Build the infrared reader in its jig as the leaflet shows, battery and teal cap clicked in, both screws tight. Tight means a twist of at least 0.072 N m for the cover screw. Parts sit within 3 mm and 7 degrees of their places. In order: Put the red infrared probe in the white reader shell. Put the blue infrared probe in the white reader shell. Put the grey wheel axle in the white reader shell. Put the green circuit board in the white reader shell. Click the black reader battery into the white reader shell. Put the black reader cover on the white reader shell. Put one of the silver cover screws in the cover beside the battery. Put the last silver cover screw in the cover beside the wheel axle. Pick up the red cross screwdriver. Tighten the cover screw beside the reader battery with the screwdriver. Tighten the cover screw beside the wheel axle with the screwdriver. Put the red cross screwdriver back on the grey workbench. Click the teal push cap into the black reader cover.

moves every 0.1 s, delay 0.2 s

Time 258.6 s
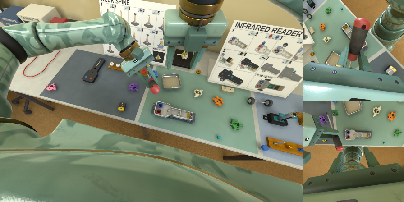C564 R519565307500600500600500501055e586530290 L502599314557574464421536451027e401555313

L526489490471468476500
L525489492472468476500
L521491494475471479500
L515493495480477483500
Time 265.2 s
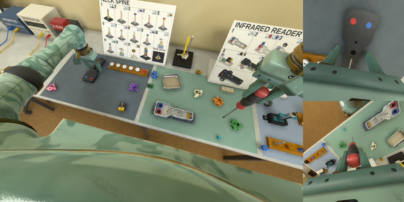C564 R572577289500600500417500556029e628545249 L412642372500600500405500531070e399575302

hold
L500499500500500500460
L500499500500500500460
L500499500500500500460
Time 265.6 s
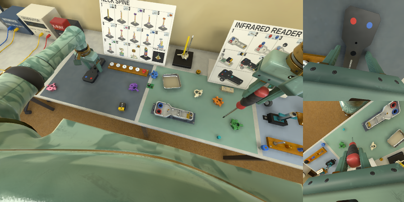C564 R572577289500600500417500556029e628545250 L412643372500600500405500531069e400576302

L500500500500500500490
L500499500500500500490
L500499499500500500490
hold
hold
L500500500
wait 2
L500493499
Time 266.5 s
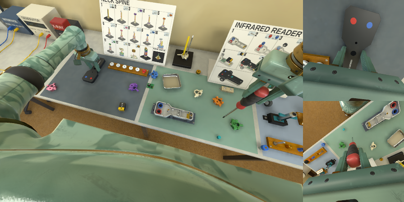C564 R572577289500600500417500556029e628545250 L412643372500600500405500531041e400576302

L500487499
L500481500
L500478500500503500500
L500474500500515500500
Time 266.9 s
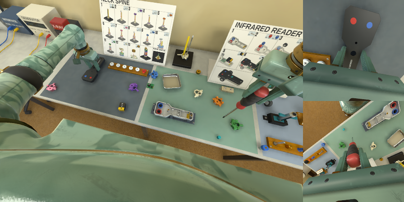C564 R572577289500600500417500556029e628545249 L412640372500600500405500531041e399575301

L500471498500529500500
L500469493500542500500
L500471486499550500500
L501481475499554501500
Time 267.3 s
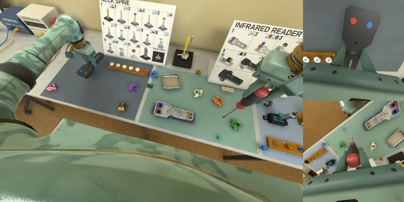C564 R572577289500600500417500556029e628545249 L412630372500600501413499550041e396571301

L502492464499555501500
L502497457499555500500
L501499455499555500500
L501500454499556500500
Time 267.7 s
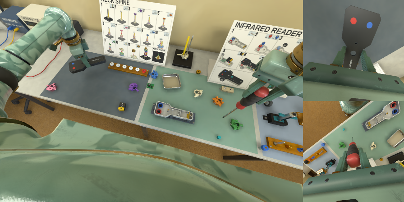C564 R572577289500600500417500556029e628545249 L412622363499600501472499596041e386568294

L502501454499556500500
L502501454499555500500
L502501454499556501500
L502500454499556501500
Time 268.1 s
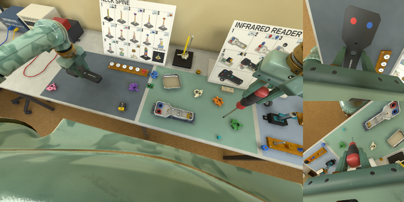C564 R572577289500600500417500556029e628545249 L413621344500600501549499587041e375562282

L502502456499555500500
L502513462499551500500
L501525471499545500500
L500531483499531500500
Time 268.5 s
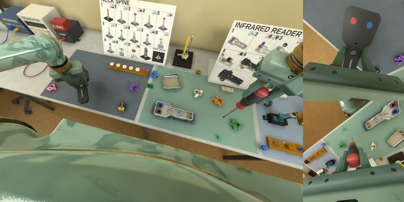C564 R572577289500600500417500556029e628545250 L414622325499600501597501524041e367546274

L500529494500517500500
L500518499500508500500
hold
hold
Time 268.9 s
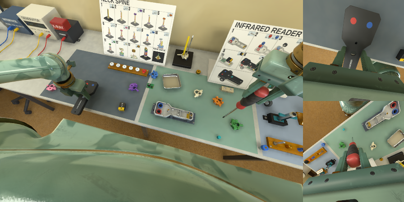C564 R572577289500600500417500556029e628545250 L414633317500600500597500477041e367547272

hold
L500507499
L500515499
L500519500
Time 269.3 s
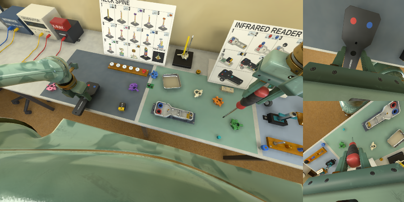C564 R572577289500600500417500556029e628545250 L414635317500600500597500475041e367549272

L500517500
L500510500
hold
hold
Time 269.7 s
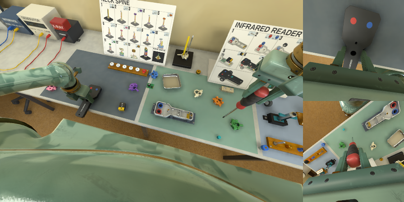C564 R572577289500600500417500556029e628545249 L414642317500600500597500475041e368555271

L500500500501499500518
hold
hold
hold
L500497500
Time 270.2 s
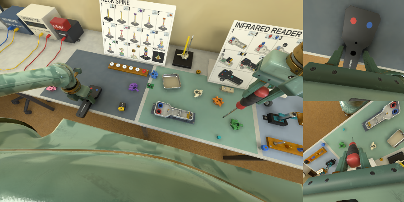C564 R572577289500600500417500556029e628545250 L414643317500600500597500476059e368556271

L500491500
L500484500
L500480499
L504474501500500500503
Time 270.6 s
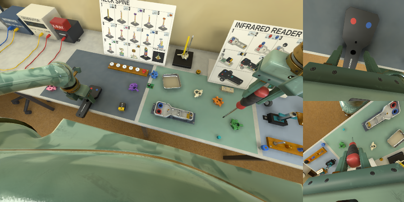C564 R572577289500600500417500556029e628545250 L414640317500600500597500476059e368554271

L511468505
L522463510
L532462515499500499500
L534466516
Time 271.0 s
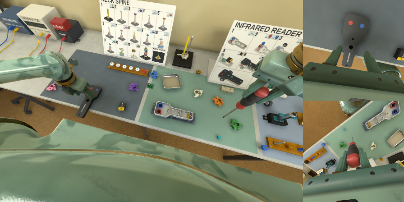C564 R572577289500600500417500556029e628545250 L417628319500600501597501476062e367548273

L529472514
L519482509
L509492504
hold
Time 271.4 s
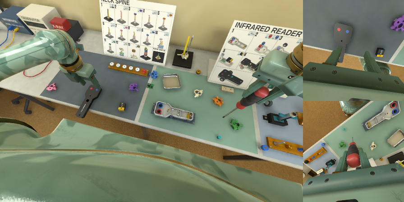C564 R572577289500600500417500556029e628545249 L430615325500600500597500476062e372558279

hold
hold
B495503500
B487507500
B477512500
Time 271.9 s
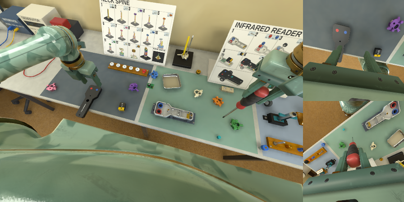C564 R572577289500600500417500556029e628545250 L431614325500600500597500476062e373560281

B469517500
B462521500
B457523500
B453524500
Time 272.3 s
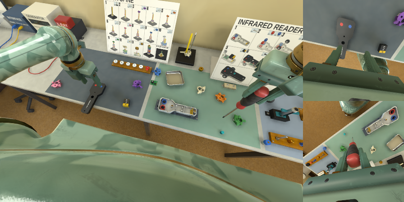C564 R572577289500600500417500556029e628545249 L431614325500600500597500476062e373560281

B453525500
B455524500
B459522500
B465519500
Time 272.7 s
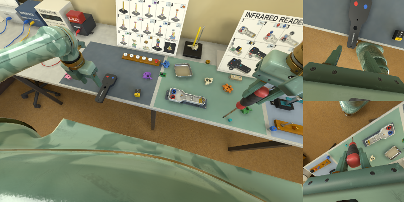C564 R572577289500600500417500556029e628545250 L431614326500600500597500476062e373560281

B473514500
B481510500
hold
B497504500
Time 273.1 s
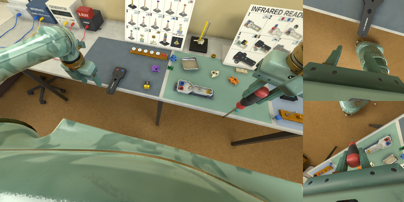C564 R572577289500600500417500556029e628545250 L431614326501600500597499476062e374560281

B496509500
B493517500
B490523500
B488529500
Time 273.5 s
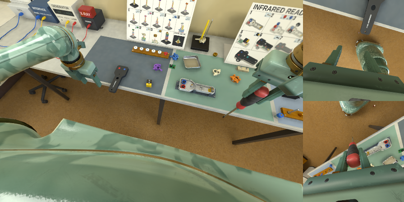C564 R571577289500600499417500556029e627545249 L430614325500600500597500476062e372560280

B486535499
B484539499
B482543500
B481544500
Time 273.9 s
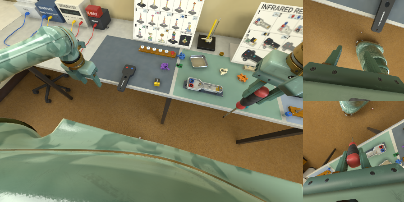C564 R572577289500600500417500556029e627545249 L431614325500600500597500476062e373560281

B481544500
B482543500
B483541500
B484536500
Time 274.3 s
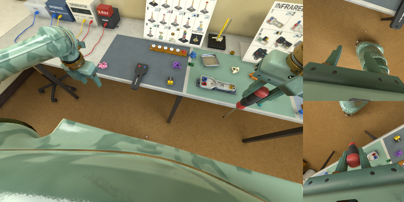C564 R572577289500600500417500556029e628545250 L431615326500600500597500476062e374560281

B486532500
B489526499
B492519499
B495511500
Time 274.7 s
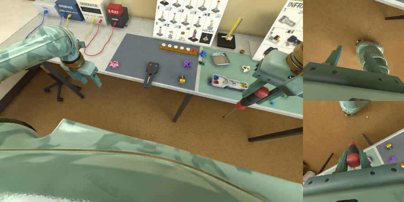C564 R572577289500600500417500556029e628545250 L431615326501600500597500476062e374560281

hold
hold
hold
hold
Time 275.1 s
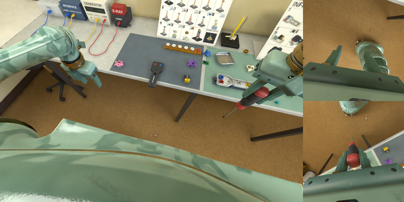C564 R572577289500600500417500556029e628545250 L431615326501600500597499475062e374560281

hold
hold
hold
L516506502509500498500
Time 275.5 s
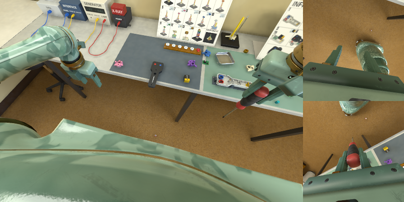C564 R572577289500600500417500556029e628545250 L431614325500600500597500475062e374560281

L534513505518500496500
L549517506525500494500
L557518508530501492500
L561519508532501491500
